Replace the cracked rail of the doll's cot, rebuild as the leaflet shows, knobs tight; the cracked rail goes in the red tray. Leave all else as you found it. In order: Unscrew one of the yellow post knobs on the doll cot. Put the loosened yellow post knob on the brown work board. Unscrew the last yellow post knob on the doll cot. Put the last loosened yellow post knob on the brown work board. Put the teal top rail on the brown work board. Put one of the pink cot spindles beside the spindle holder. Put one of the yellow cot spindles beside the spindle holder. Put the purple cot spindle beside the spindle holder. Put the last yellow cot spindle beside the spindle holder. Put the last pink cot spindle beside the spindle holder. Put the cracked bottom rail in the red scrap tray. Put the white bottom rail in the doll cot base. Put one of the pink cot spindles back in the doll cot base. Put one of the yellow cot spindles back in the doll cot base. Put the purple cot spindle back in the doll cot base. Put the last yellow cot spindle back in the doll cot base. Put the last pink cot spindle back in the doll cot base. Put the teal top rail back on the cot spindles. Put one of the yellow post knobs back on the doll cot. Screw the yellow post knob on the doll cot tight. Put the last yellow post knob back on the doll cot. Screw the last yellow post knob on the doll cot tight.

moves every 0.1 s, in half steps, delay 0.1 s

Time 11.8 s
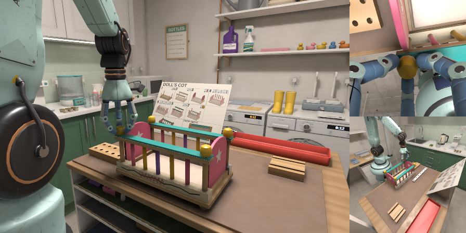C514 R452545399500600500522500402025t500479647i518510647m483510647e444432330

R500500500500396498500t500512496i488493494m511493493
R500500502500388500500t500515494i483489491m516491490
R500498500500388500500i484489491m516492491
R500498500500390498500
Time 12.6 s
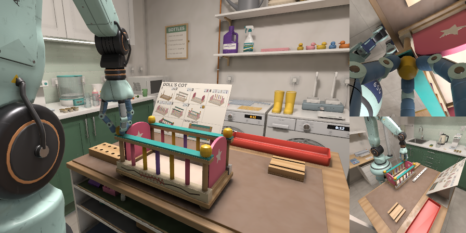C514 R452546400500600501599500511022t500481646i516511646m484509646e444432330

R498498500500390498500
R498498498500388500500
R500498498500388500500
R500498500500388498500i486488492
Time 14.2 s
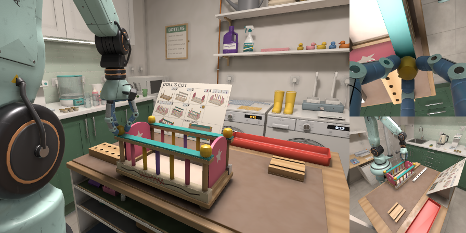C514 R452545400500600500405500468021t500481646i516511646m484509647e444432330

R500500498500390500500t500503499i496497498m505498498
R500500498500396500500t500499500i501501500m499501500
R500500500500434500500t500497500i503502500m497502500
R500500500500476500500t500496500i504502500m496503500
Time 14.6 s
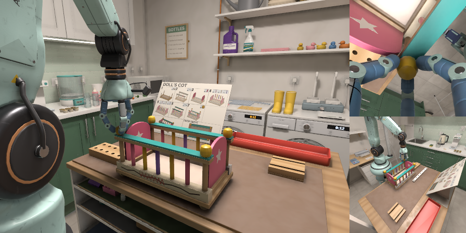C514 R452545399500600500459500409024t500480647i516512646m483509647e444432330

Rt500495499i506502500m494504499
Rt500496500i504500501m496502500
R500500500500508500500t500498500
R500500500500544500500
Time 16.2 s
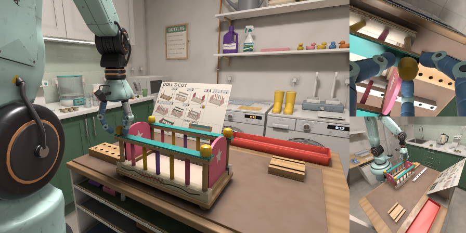C514 R452545399500600500432500574036t500474647i522513647m477513647e444432330

R500500500500606502500
R500500500500604502500
R500500500500606502500
R500500500500606500500
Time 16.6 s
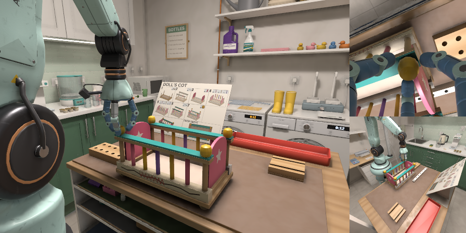C514 R452545399500600500504500600036t500474647i522513647m477513647e444432330

R500500500500606500500
R500500500500602502500
R500500500500602502500
R500500500500604500500
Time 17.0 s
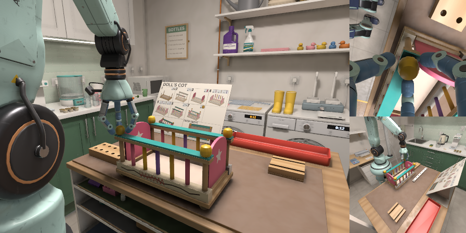C514 R452545399500600500573500568036t500474647i522513647m477513647e444432330

R500500500500604500500
R500500500500604500500
R500500500500604502500
R500500500502604502500
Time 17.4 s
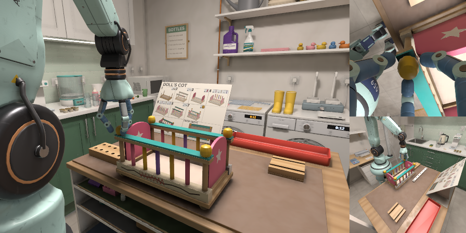C514 R452545399500600500600500497036t500474647i522513647m477513647e444432330

R500500500500604500500t500505500i495497500m505497500
R500500500500606500500
R500500500500604500500t500505500i495497500m505497500
R500500500500606500500t500505500i495497500m505497500
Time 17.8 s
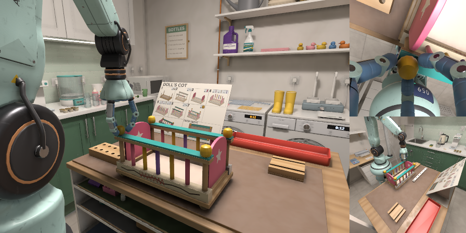C514 R452545399500600500569500427029t500477647i519511647m480511647e444432330

R500500500500588500500t500501500i495497500m505497500
R500500500500512500500i499500499m503499500
R500500500500434500500t500506497i491496495m507496496
R500500500500396500500t500511495i486493492m511493493
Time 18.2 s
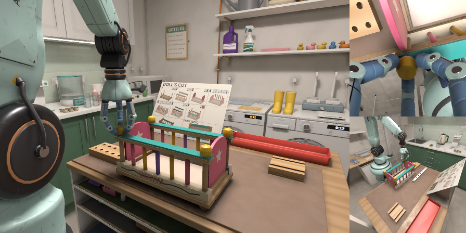C514 R452545399500600500525500403024t500479647i517510648m484510648e444432330

R500500500500388500500t500515494i482488490m517490490
R500498500500386498500
R498498500500388498500t500513494m516491491
R498498500500388500500
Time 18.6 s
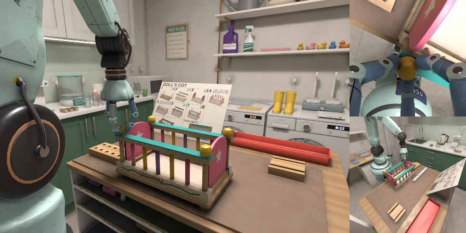C514 R452546400500600500587500451021t500481646i516510647m484509646e444432330

R500498500500388500500
R500498498500388500500
R498498498500388500500
R500498498500388498500
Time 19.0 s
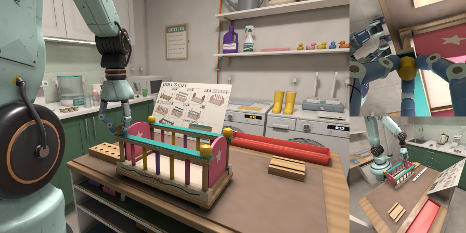C514 R452545400500600500595500532021t500481646i516510647m485509646e444432330

R500498498500390498500
R500498498500390498500
R500498498498388500500
R500498498498388500500i484487490
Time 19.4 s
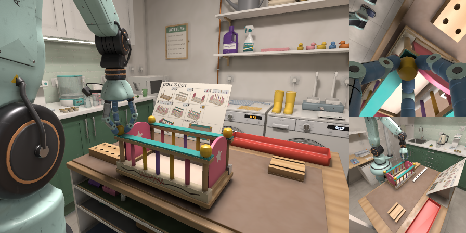C514 R452545400500600501540500592021t500481646i516510647m485509647e444432330

R500498498500386498500
R500498498500388498500
R500498498500386498500
R500500498500388500500
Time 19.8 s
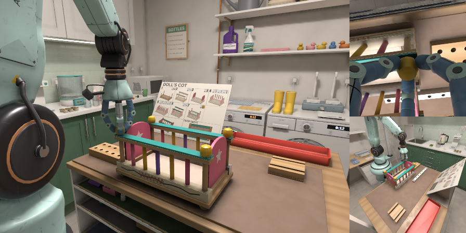C514 R452545400500600500459500591021t500481646i516510647m485510647e444432330

R500500498500386500500
R500498498500390498500
R500498498500388498500
R500500500500386498500
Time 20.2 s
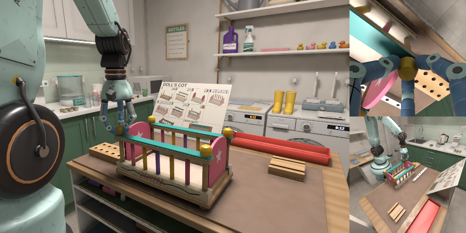C514 R452545399500600500405500531021t500481646i516510647m484509647e444432330

R502500500500386498500
R502498500500388500500
R500500500500390500500t500509496i488490493m513492493
R500500500500388498500t500503499i496497498m504497498
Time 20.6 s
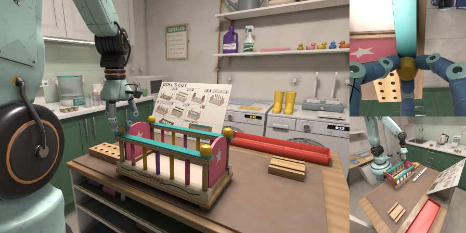C514 R452545399500600500414500450021t500481646i516509647m484509647e444432330

R500500500500394498500t500499500i501501500m499501500
R500500500500434500500t500497500i503502500m497502500
Rt500496500i504502500m496503500
R500500500t500494500i506503500m494504500
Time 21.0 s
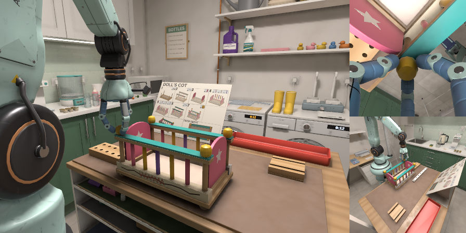C514 R452545399500600500466500406026t500478647i518511647m482510647e444432330

R500500500500500500500t500497500i504502500m496503500
Rm498501500
hold
R500498500
R502496500500508500500
